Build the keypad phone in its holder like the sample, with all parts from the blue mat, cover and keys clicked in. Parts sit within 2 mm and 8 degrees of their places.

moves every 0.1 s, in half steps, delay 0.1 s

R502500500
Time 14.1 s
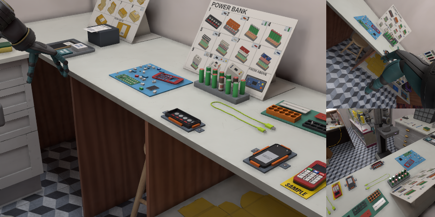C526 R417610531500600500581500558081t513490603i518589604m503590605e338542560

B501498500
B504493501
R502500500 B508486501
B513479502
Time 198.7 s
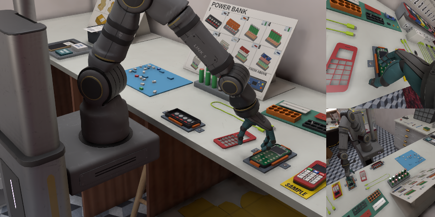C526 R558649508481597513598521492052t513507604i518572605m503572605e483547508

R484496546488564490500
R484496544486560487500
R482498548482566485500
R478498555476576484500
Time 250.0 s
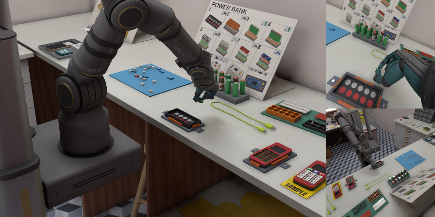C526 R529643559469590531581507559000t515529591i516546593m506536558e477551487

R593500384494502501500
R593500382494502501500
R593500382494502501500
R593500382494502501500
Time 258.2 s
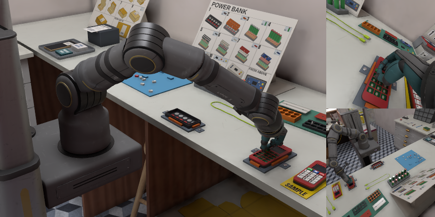C526 R569654508484596523583500556000t514534591i516543592m506536562e490570470

R502516502
R500516502t501503498i501496497m500500498
Rt501506497i501494496m500500498
Rt501508497i501493496m500500497
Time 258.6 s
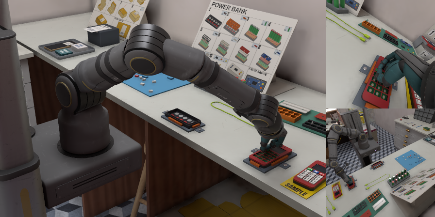C526 R569655508485596523583500556000t515534589i517542591m506536559e490571470

hold
Rm500500497
hold
Rm500500498
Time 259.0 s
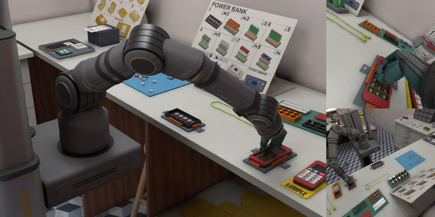C526 R569655508485596523583500556000t515534589i516542591m506536555e490571470

Rm500501498
R502508500
R502500500
R502492500t501506498i501495497
R500484502t501500500i500501499m500500502
R499474504t500493501i499509500m500499506
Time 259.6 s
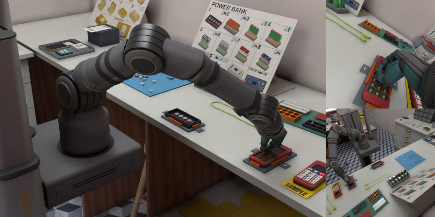C526 R569655508484596523583500556000t515534589i516542591m506537553e490571470

R495462507500498500500t500491501i499511500m500499508
R487454516500496500500i499509501
R476448532502492502500m499500504
R458448556501486504500
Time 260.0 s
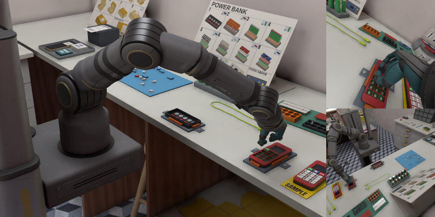C526 R568649509484596523583500556006t515526590i515553591m506536561e488568471

R442452579501480508500t500499500
R426464599498474512500
R416478614495472517500
R411490619493470519500e494472546
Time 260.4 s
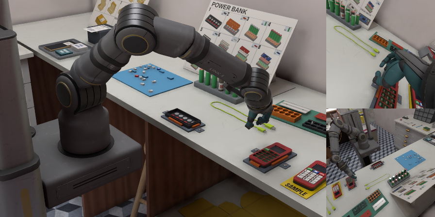C526 R559642521478595521576503565007t514525590i515554592m505536562e484561475

R409496620490468521500
R409500620490468521500
R408500622490468521500
R408500622491468519500
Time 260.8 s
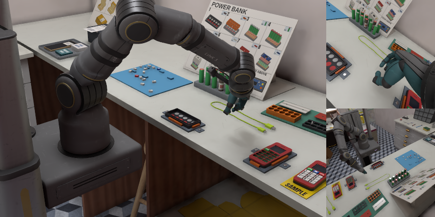C526 R545641539466593512564514576007t514525590i515554592m505536562e484557482

R409500620493468515500
R409500620498470512500
R409500620503472509500
R407500620507472505500
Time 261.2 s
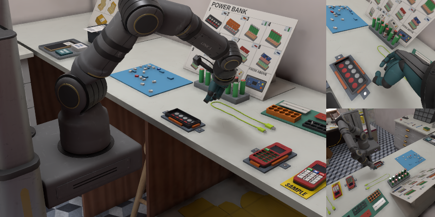C526 R530641558457590502549521585007t514525590i515554592m505536562e486556491

R407500620512474502500
R407500618516474501500
R407500618518476501500
R407498618520476499500
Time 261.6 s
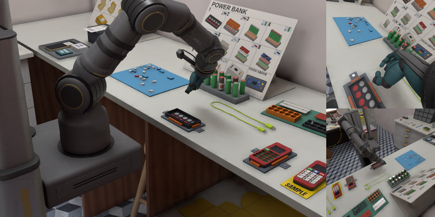C526 R516641576455590501536517592007t514525590i515554592m505536562e487556497

R407498618522478500500
R407502616522478502500
R409510616522476504500
R415522609517478505500
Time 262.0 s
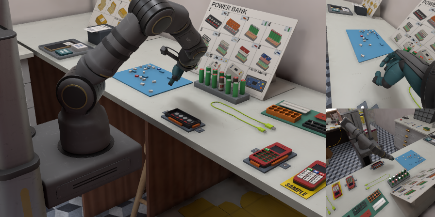C526 R501641594455589505524507597007t514525590i515554592m505536562e491559503

R425534597513480504500
R440544577508484503500
R458550554504488503500
R476546532
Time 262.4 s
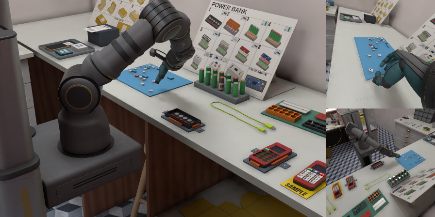C526 R490647609452588506513501599007t514525590i515554592m505536562e496566513

R489538516
R495526505
hold
hold
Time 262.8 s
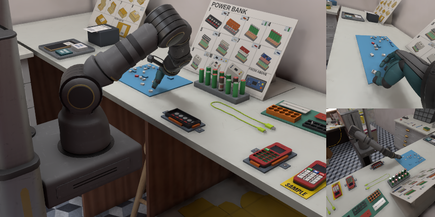C526 R488652612452587505511501599007t514525590i515554592m505536562e499571518

hold
hold
hold
hold
hold
R502498498
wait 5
R496504501502506500500
R489508504502510500500
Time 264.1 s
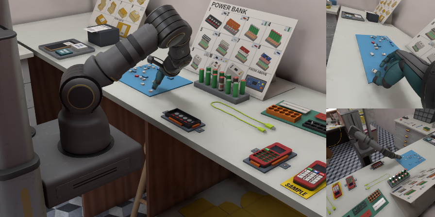C526 R488653612452588505511500599007t514525590i515554592m505536562e499572518

R487514506502512500500
R487516506
R491516505500504500500
R493516503
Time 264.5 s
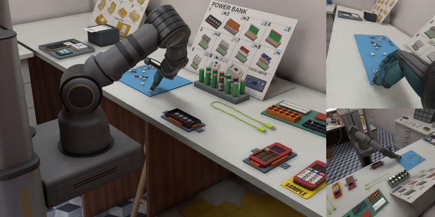C526 R486655613452587508516500599007t514525590i515554592m505536562e499572518

R498512502
R500508500
hold
hold
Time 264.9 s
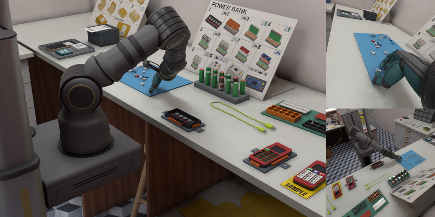C526 R485657614452587508516500599007t514525590i515554592m505536562e500573519

hold
Rt500505500i500495500
hold
Ri500495500
Rt500502500i501495500
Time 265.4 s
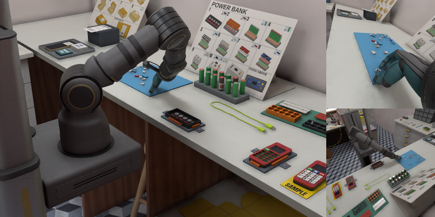C526 R485657614452587508516500599003t514528590i515551592m505536562e500573519

Ri501495500
Rt500502500i501495499
Rt500500499i500498498m500501499
Rm500500498
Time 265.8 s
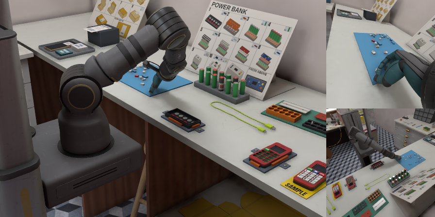C526 R485657614452587508516500599000t515529591i516547593m505536562e500573519

Rt500501498m501500497
Rt501504498i501497499
Rt501504499m500500498
Ri500497499m500500498
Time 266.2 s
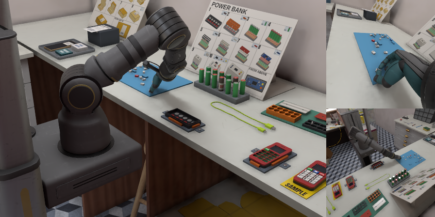C526 R485657613452587508516500599000t514529590i516547592m506536559e500573519

Rt500503499
hold
hold
R500496500
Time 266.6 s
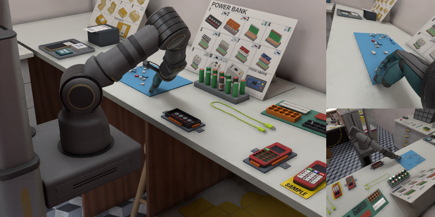C526 R485657613452587508516500599000t515529591i515547592m506536558e500573519

R500492500
R500486498
R500480498
R503470496
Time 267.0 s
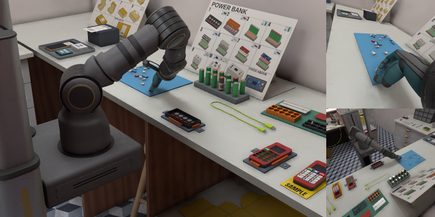C526 R485656614452587508516500599000t515529591i515547592m506536558e499572519

R505460495
R515450482498504500500
R526446466498506500500
R545448441498512500500
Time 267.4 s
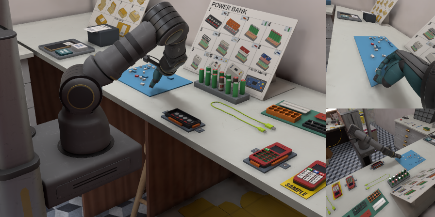C526 R486651613452587508517500599000t515529591i515547592m506536558e498569517

R563456417496516499500
R578470398496522499500
R586484385494524499500
R591494380494526499500
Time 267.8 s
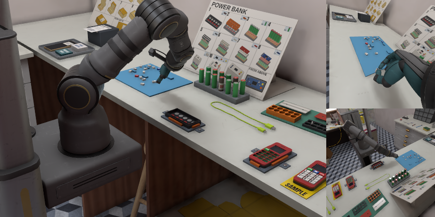C526 R494644602454588511524501597000t515529591i515547592m506536558e494562507

R592498376494526499500
R594498376494526499500
R592500374494526499500
R594500374494526499500
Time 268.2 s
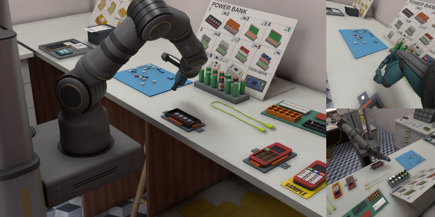C526 R508643584456589515538503592000t515529591i515547592m506536558e490559494

R594500374494526499500e476500439
R594500376494526499500
R594500376494526499500
R594500376494526499500
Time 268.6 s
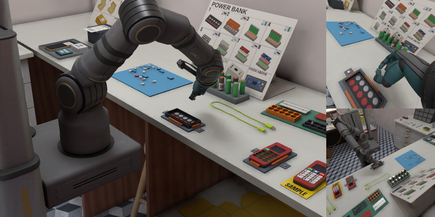C526 R523643564459589519551505586000t515529591i515547592m506536558e486559484

R594500376494526501500
R594500374494526501500
R594500374494526501500
R594500374494526501500
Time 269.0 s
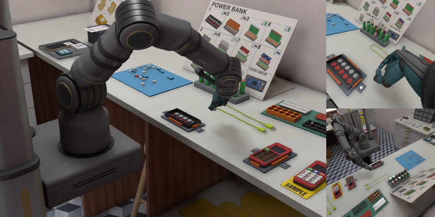C526 R537643545462590522562508578000t515529591i515547592m506536558e484560478

R594500376494526501500
R592500376494526501500
R592500378492526501500
R589504381494526501500
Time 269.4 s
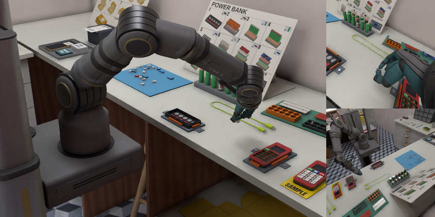C526 R552643526464590524572510568000t515529591i515547592m506536558e486563474

R581508390494524499500
R568520410496520499500
R552530430496514499500
R534538455496510499500
